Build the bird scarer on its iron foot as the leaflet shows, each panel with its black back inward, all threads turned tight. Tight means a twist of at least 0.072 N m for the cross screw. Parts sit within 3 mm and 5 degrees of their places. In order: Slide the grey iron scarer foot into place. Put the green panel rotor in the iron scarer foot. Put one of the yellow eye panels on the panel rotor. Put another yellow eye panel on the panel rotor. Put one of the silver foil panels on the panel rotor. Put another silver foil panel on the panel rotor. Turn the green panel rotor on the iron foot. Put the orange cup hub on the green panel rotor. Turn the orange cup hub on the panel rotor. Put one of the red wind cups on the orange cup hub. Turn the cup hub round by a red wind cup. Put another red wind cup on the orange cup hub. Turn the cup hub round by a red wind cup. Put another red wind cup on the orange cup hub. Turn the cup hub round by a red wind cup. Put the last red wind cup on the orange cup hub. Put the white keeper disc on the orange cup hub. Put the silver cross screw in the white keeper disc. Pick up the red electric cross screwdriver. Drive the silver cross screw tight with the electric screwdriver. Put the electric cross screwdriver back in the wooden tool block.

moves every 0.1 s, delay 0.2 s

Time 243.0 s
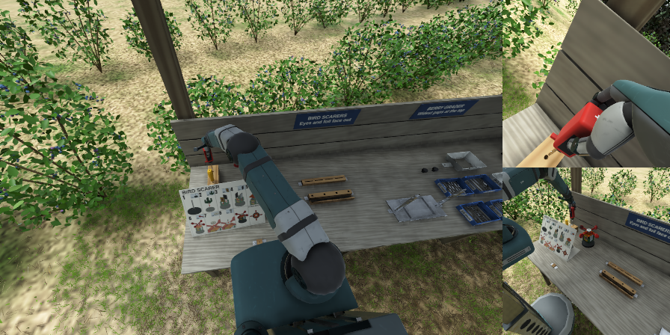C553 R436697427487599498464497593036t515520624i521571625m504571625e495597340

R500507499
R500507500
hold
hold
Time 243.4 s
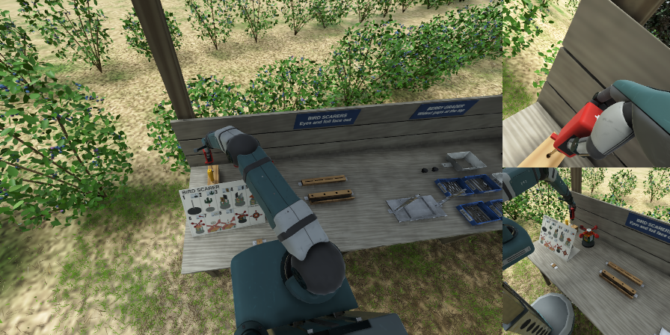C553 R436700427486599497465498594036t515520624i521571625m504571625e495599340

hold
hold
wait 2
R500510500
R500522500
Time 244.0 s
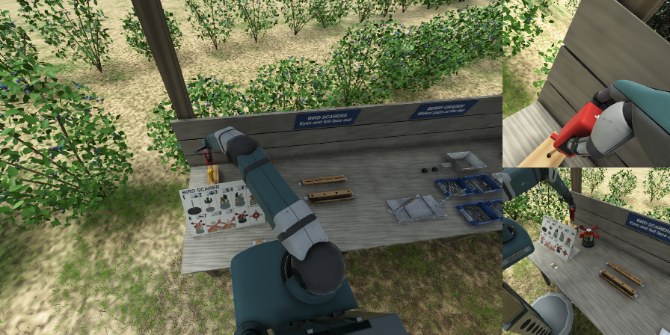C553 R436701427486599497465498594036t515520624i521571625m504571625e494600340

R500529499
R502537498t502527492
R500527502
R501511500
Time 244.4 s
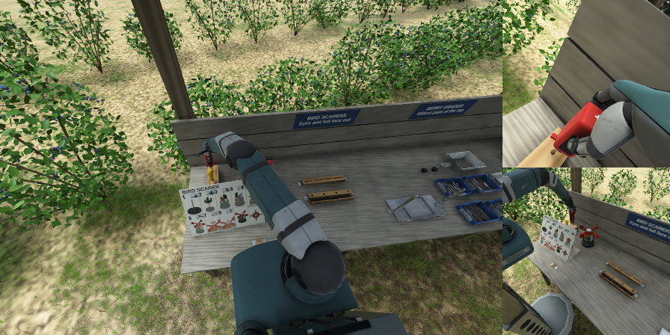C553 R436710427487599496465499594036t515520624i521571625m504571625e493606342

R501502499
hold
R500500501
hold
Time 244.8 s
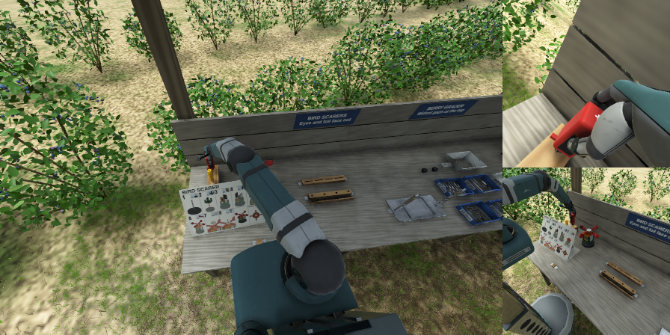C553 R436715427486599497465498594036t515520624i521571625m504571625e493613342

hold
hold
hold
R501498500
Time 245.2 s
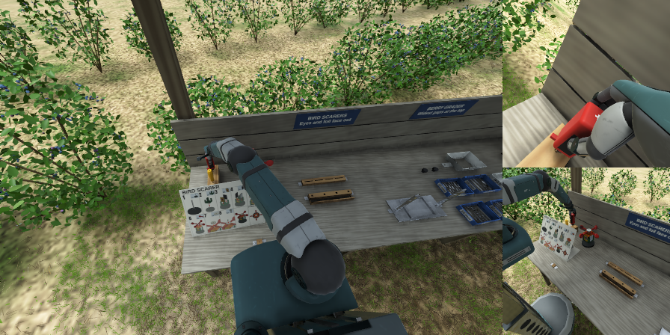C553 R436715427486599497465498594036t515520624i521571625m504571625e494613342

hold
hold
hold
R500500499
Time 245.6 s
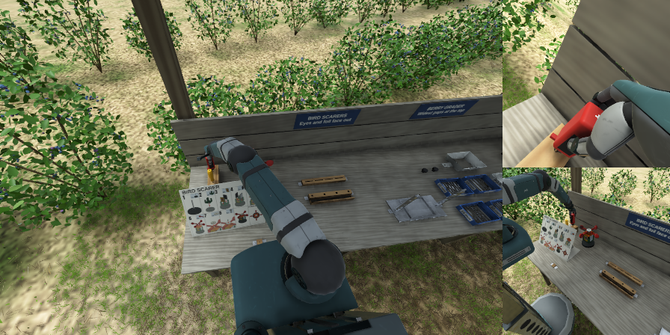C553 R436715427486599497465498594036t515520624i521571625m504571625e494612342

R500501499
R500501500
hold
hold
hold
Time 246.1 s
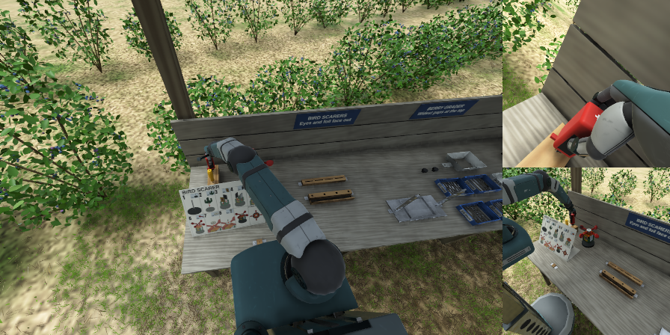C553 R436715427486599497465498594036t515520624i521571625m504571625e494613342

R500499499t501514497i500491498m500495499
Rt500501500i500499500m500499500
Rt500498500i500502500m500502500
R501499500t500497500i500504500m500504500
Rt500492500i500511500m500511500
Rt500488500i500514500m500513500
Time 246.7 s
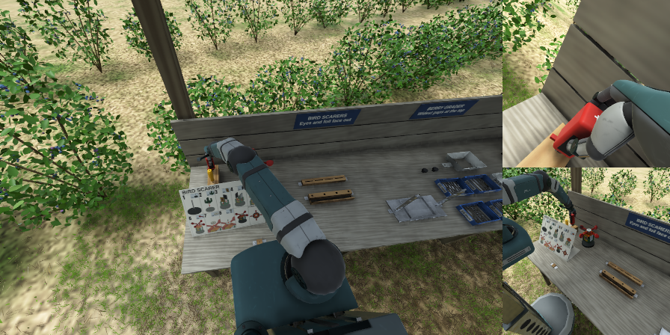C553 R436716427486599497465498594040t515517624i521572625m504572625e494613341

Rt500492500i500510500
hold
hold
hold
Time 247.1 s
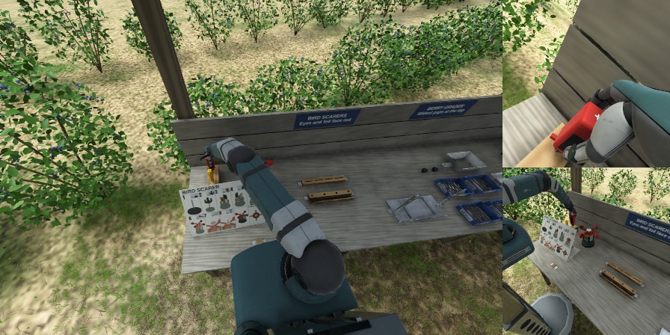C553 R436715427486599497465498594063t515507624i521585626m504585625e494613342

hold
hold
hold
R500500500
R500501500
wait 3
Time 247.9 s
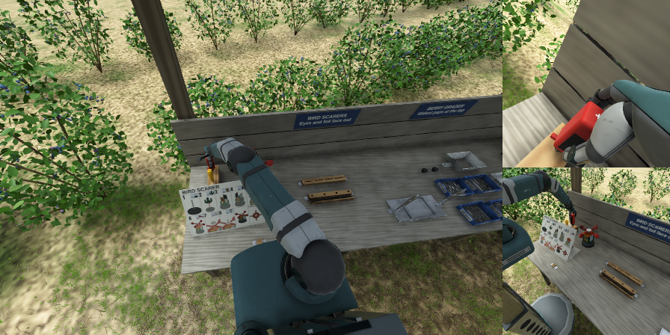C553 R436716427486599497465498594064t515507624i521586626m504586625e494613342

R500487500
R500474500
R500466500
R501465498
R504467494
